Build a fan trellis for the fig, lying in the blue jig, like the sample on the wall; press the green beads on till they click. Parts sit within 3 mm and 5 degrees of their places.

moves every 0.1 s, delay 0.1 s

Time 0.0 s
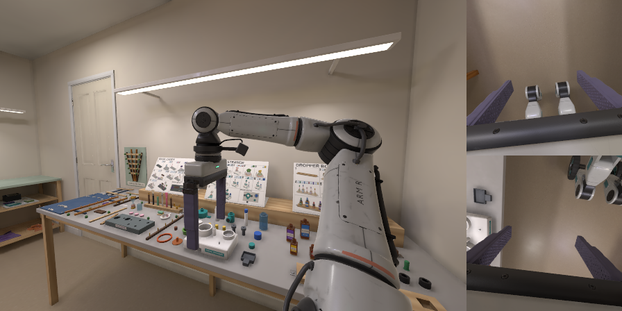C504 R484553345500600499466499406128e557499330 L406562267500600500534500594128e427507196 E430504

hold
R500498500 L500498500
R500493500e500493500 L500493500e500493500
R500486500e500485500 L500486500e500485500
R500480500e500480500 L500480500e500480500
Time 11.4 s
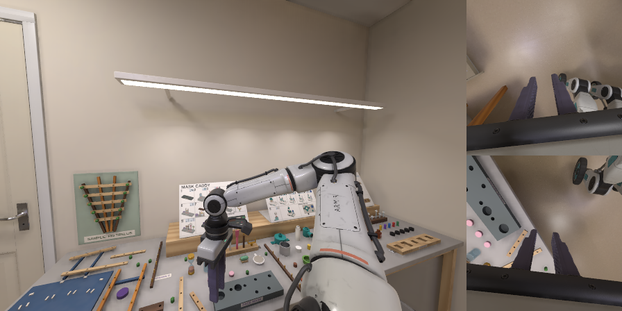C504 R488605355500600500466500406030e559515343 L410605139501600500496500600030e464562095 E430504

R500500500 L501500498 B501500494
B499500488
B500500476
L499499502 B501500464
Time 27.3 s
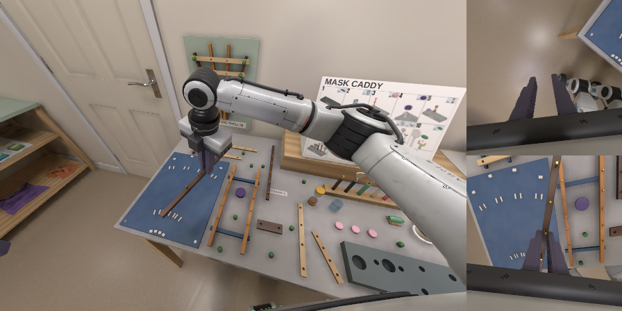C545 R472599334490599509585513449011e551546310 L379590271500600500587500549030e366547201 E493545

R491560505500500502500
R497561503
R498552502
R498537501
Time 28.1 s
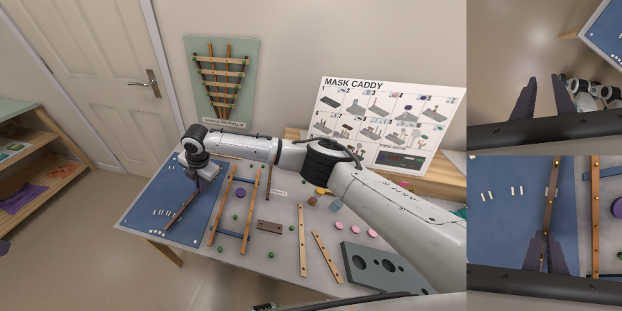C545 R469629336489599509585515449011e548561307 L379590271500600500587500549030e366547201 E493545

hold
R498504499
R495507499499499499500
R496508499
R499507499
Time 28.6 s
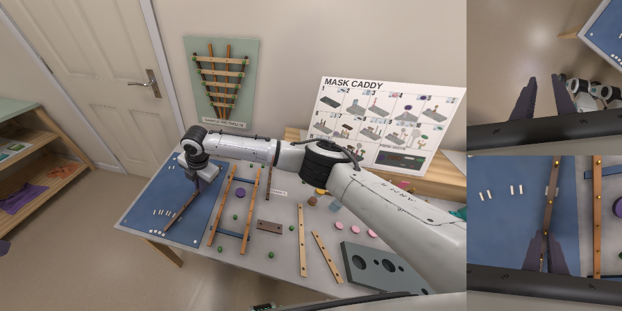C545 R467631335489599508585513449011e546561306 L379590271500600500587500549030e366547201 E493545

R499505498499500501500
R499503497
R501502497499500500500
R504502497499500499500
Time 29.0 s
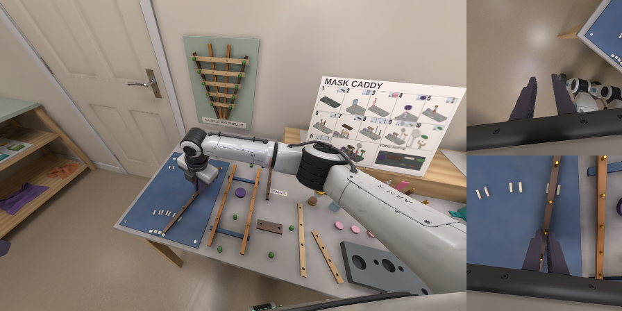C545 R467633335488599507585514449011e546562306 L379590271500600500587500549030e366547201 E493545

R503503498498500496500
R501503500496500494500
R501503501495500492500
R500502501496500492500
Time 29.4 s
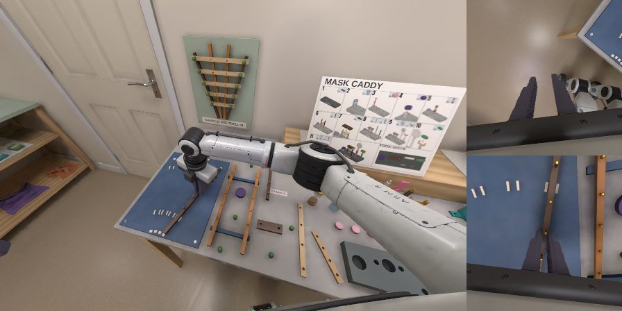C545 R468634334494600503586506449011e540561305 L379590271500600500587500549030e366547201 E493545

hold
R500501500499500499500
hold
hold
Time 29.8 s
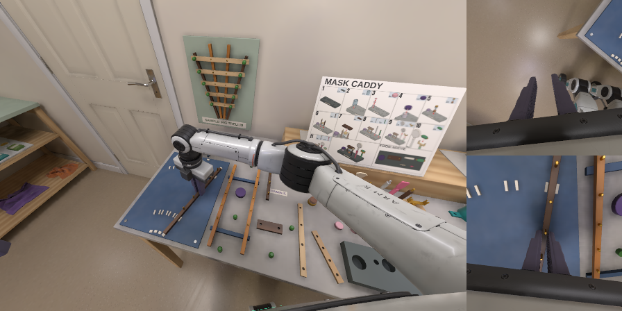C545 R467634334500600500586500449011e536560304 L379590271500600500587500549030e366547201 E493545

R500501501500500500519
hold
hold
hold
hold
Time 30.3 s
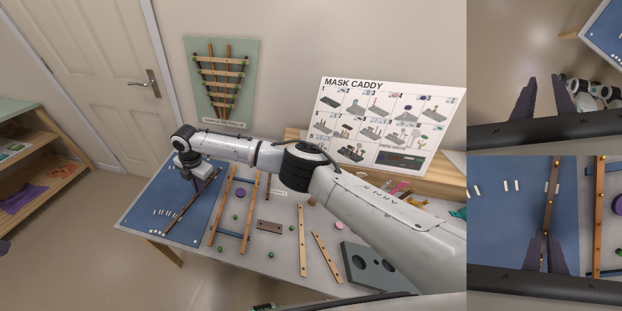C545 R468634334500600500586499449030e536560304 L379590271500600500587500549030e366547201 E493545

hold
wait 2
R500488500 L510502504
R502475499 L522505510500501500500
R512462497 L535508516500504500500
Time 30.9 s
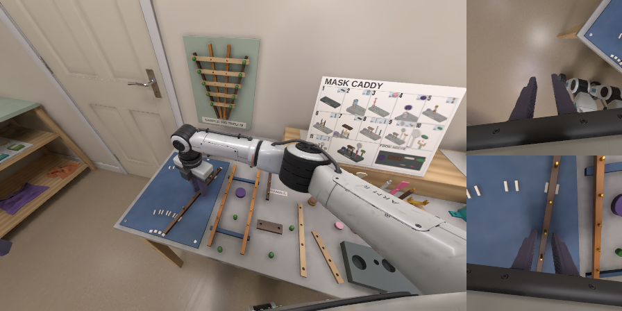C545 R468629334500600500586500449030e537558305 L384591273500600500588500548030e365544204 E493545

R526455494 L543510520500507500500
R544461490 L548511522500509500500
R557473486 L550511522500510499500
R564482484e566498502 L550511522501511499500
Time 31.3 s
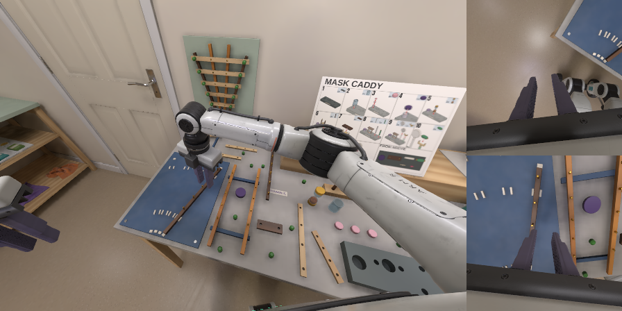C545 R482614331500600501586501449030e557554310 L401595281499600499592501539030e364531220 E493545

R566487483e566497496 L549511523501511499500
R567488483 L549511523501511499500
R567489483 L549511523501511499500
R567489483 L550511523501511499500
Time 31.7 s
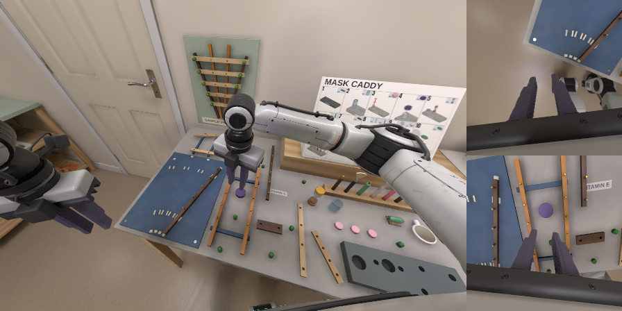C545 R510608324499600501586501449030e586553305 L422600291499600499597501523030e370520244 E493545

R566489483 L550511523500511499500
R566489483 L550510524500511499500
R567489483 L549510524501511499500e536495547
R567489483 L549511523501510499500e539497543
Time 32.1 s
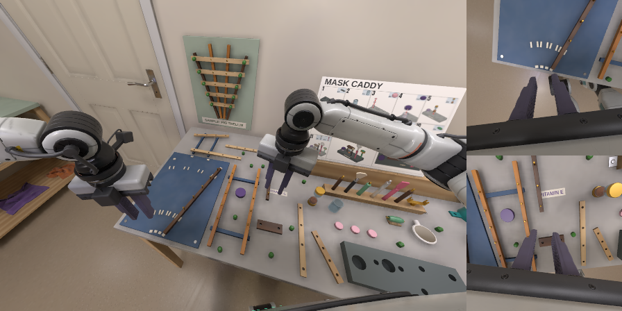C545 R542602316499600501586501449030e612550290 L447606302499600499600501505030e384517268 E493545

R566489483 L549511523501510499500e541502539
R566489483 L550511524501511499500e541506535
R567489483 L549511524501511499500e542508531
R567488483 L549512524501511499500e545510528
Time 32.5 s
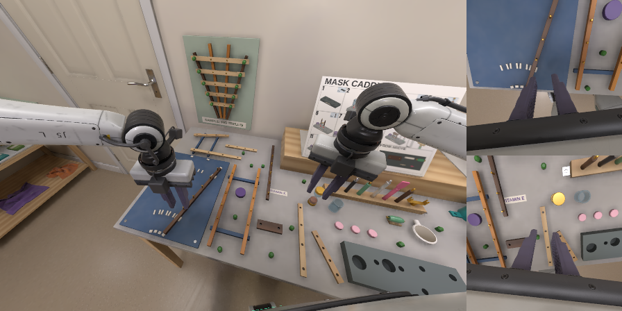C545 R571597309499600500586501449030e632541265 L468611312499600499599500489030e403519284 E493545

R565488483500500499500 L548514523501511499500
R563489484 L546519522501509499500
R559490486 L540524520501506500500
R546492489 L525526513502503500500
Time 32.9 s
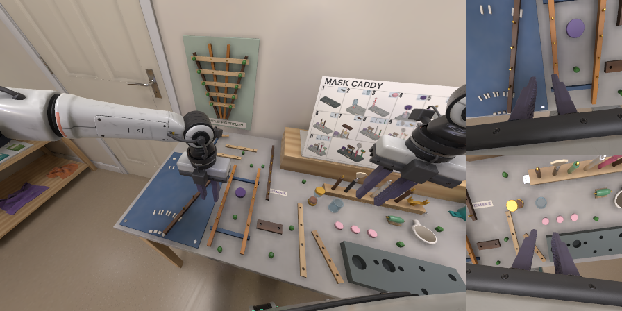C545 R596592303499600500586501449030e638532238 L486617320500600499597500477030e423526293 E493545

R531494492 L509525506
R515497496 L500515502501500499500
R505499499
L500500501
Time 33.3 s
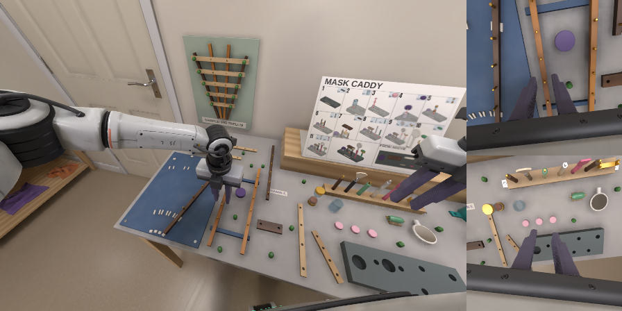C545 R607590300499600500586501449030e638529232 L490626322500600500597500475030e426531294 E493545

hold
L500501501
L500507502
L501513503
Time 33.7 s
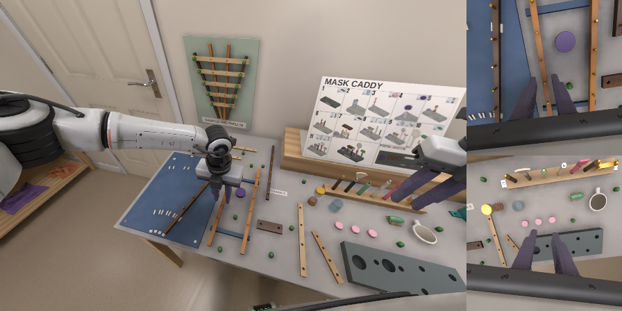C545 R607590300500600500586500449030e638529232 L490627323500600500597500475030e427532295 E493545

L501517503
L500516501
L500510500
L500503500
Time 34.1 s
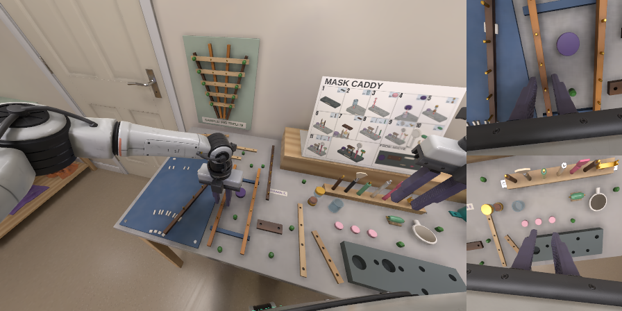C545 R607590300500600500586500449030e638529232 L491633323500600500597500475030e428535295 E493545

hold
L500500500500501500470
hold
L500500500500500500500
hold
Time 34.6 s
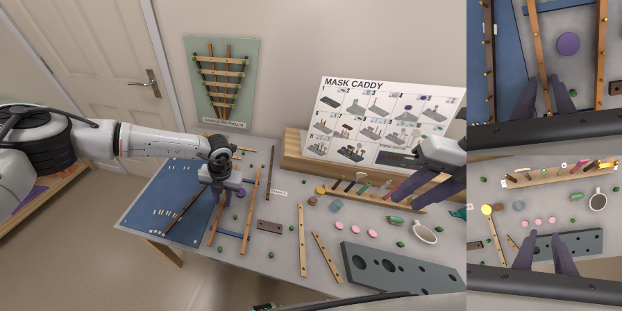C545 R607590300500600500586500449030e638529232 L491633323500600500597500474030e428535295 E493545

hold
hold
hold
hold
L500489500
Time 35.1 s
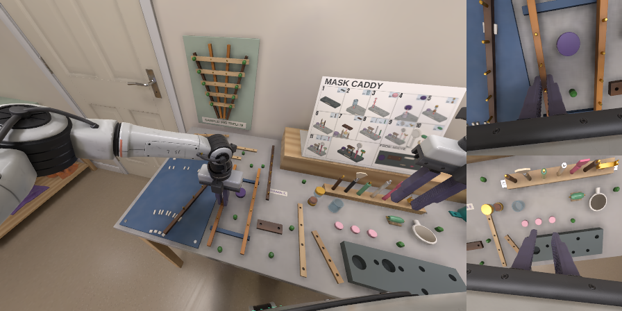C545 R607590300500600500586500449030e638529232 L490633323500600500597500475011e428535295 E493545

L498477500
L489468503500499501500
L476466507500498502500e483475494
L462475510501498503500
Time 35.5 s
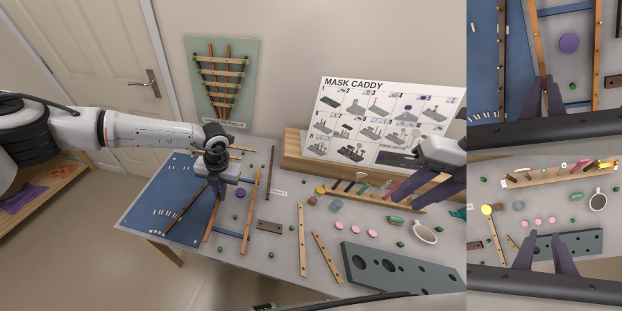C545 R607590300500600500586500449030e638529232 L483619325498600501597502476011e423527293 E493545

L452487513501498504500
L447496514501497505500
L446499515501496505500
L447503515501497505500
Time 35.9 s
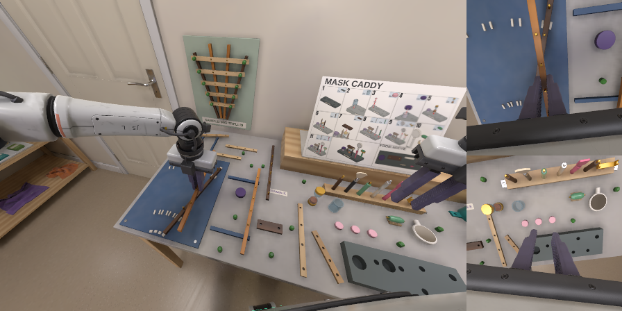C545 R607590300500600500586500449030e638529232 L463617331493600502598508480011e410524289 E493545

L449508515502497505500
L456519512502497505500
L465527509
L479528506501499502500
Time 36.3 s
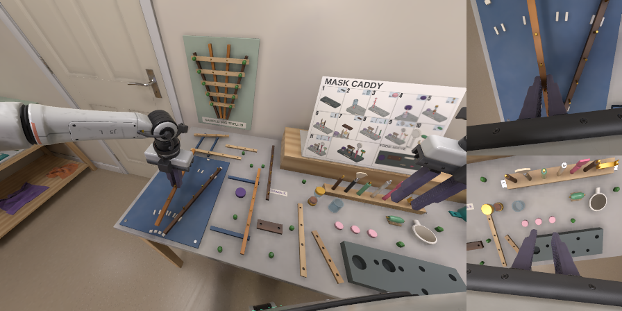C545 R607590300500600500586500449030e638529232 L443626336486599503598514484011e403528286 E493545

L492523503e502509502
L499513501
hold
hold
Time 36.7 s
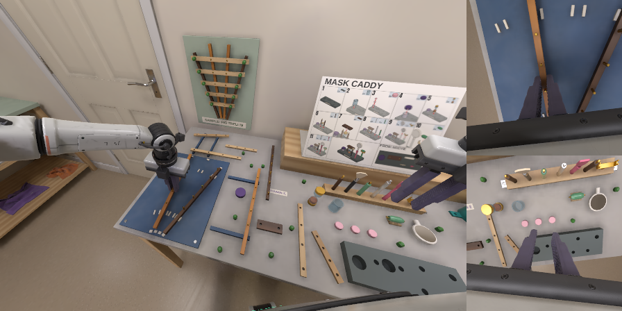C545 R607590300500600500586500449030e638529232 L442631337486599504598515485011e404531286 E493545

hold
L500502500
L501504499499500499500
L501504498
L501502497498500500500
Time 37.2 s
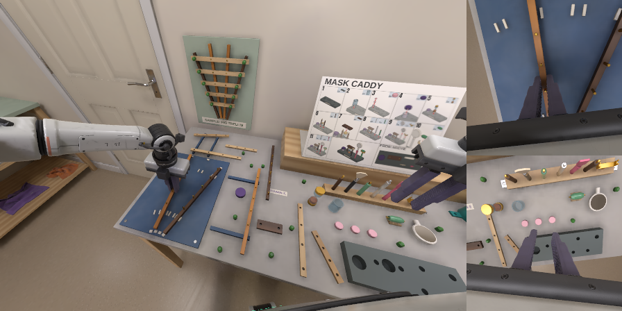C545 R607590300500600500586500449030e638529232 L442632336486599503598514484011e404532286 E493545

L503502497
L504502499500500499500
L503502499499500495500
L502502500498500492500
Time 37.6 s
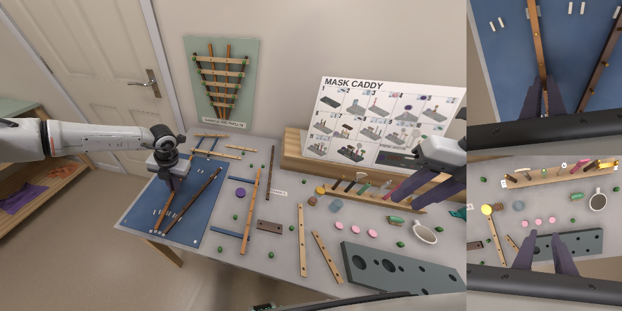C545 R607590300500600500586500449030e638529232 L443633336487599502598513485011e403532286 E493545

L501502500498500491500
L500502501499500492500
L499501501500500495500
L499500500500500498500
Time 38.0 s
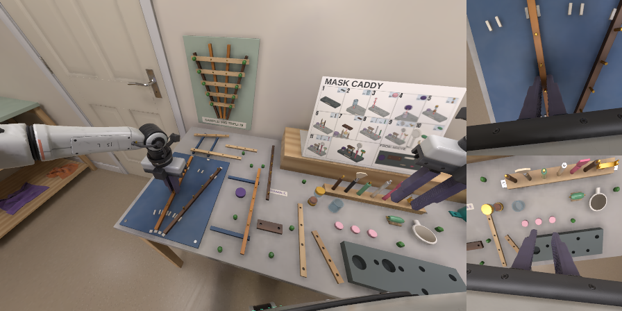C545 R607590301500600500586500449030e638529232 L443634336500600500599500484011e399535284 E493545

hold
hold
L500500500500500500519
hold
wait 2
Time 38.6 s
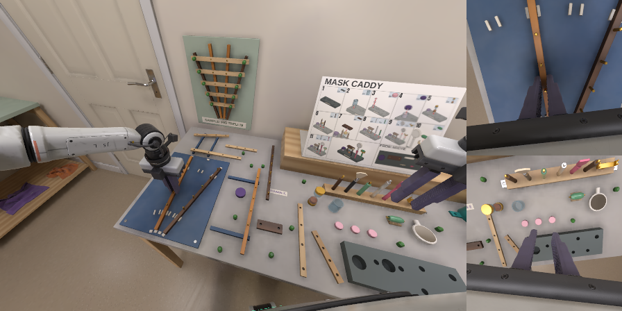C545 R607590300500600500586500449030e638529232 L442634336500600500599500484016e399535284 E493545

hold
hold
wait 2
L500489500
L501477500
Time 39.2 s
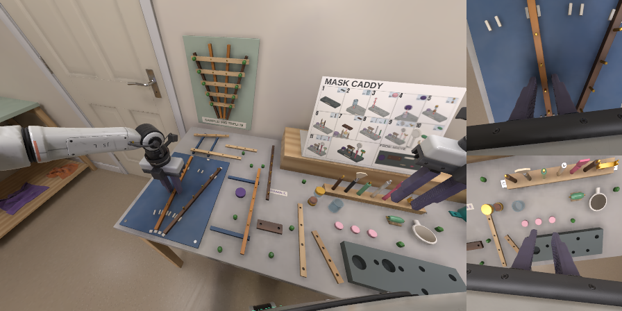C545 R607590300500600500586500449030e638529232 L442632336500600500599500484030e398534283 E493545

L510466498500501500500
L521463494
L536470491500501500500e515480507
Re500504502 L546483487499502500500
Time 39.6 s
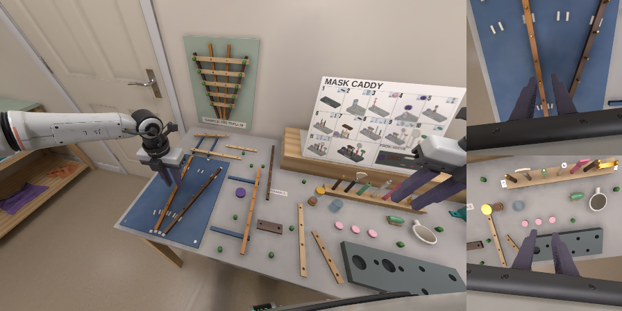C545 R607590301500600500586500449030e638529232 L452618334500600500599500483030e401526284 E493545

L551492486499503501500
L552497486500503500500
L553499486500502499500
L552500485500502499500
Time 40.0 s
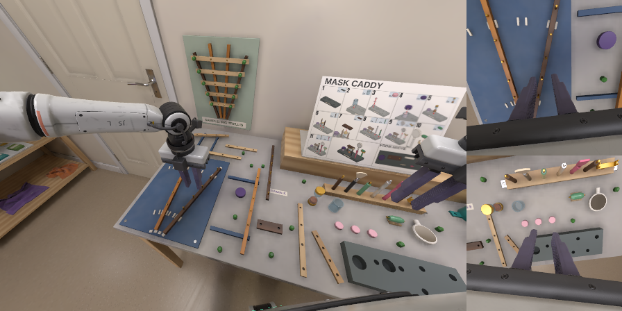C545 R607590300500600500586500449030e638530232 L471615328500600500598500480030e414524290 E493545

L553500486500502500500
L553500486500503500500
L552501486e542501508
L551503486500502499500e541501505
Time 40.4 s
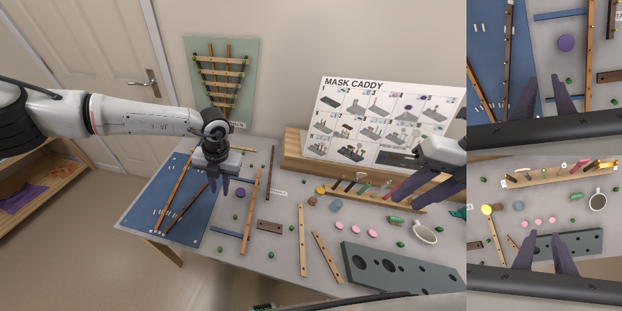C545 R607590300500600500586500449030e638530232 L497616321499600500597501476030e431525295 E493545

L550509486500502499500
L546516488500502499500
L529521493
L511522497
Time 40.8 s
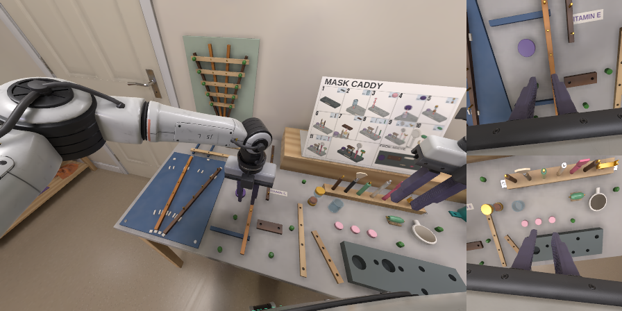C545 R607590300500600500586500449030e638530232 L515622316500600499596500473030e448530296 E493545

L501514500
L499505500
hold
hold
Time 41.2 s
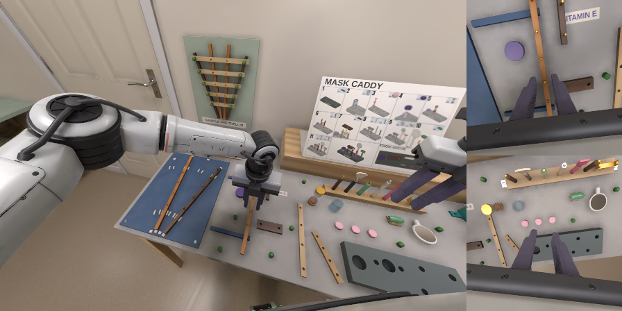C545 R607590300500600500586500449030e638530232 L516626316500600500596500474030e448532296 E493545

L500506503
L501513505
L501518504
L501517501
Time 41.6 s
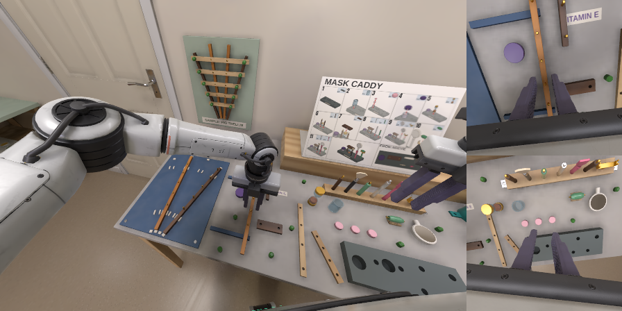C545 R607590300500600500586500449030e638530232 L516629317500600500596500474030e450536296 E493545

L501511500
hold
hold
L500500500500501500470
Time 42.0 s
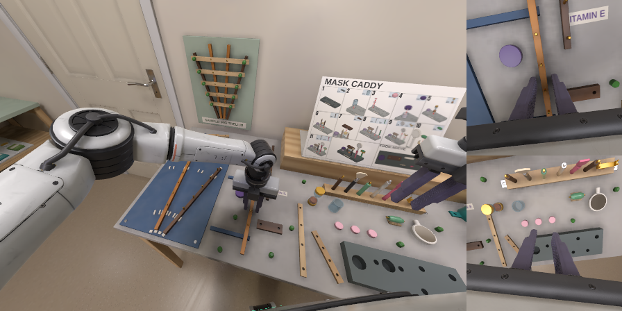C545 R607590300500600500586500449030e638530232 L517633318500600500596500473030e450537296 E493545

hold
hold
hold
hold
